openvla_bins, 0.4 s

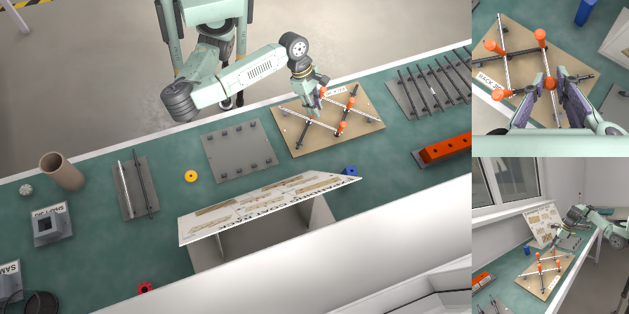R 268 -164 1153, 41 64 64, -61 72 -33, 23. Base. Camera 1094, 2 -41 -91

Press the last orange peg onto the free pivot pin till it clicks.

128 131 133 129 127 128 0 128 128 128
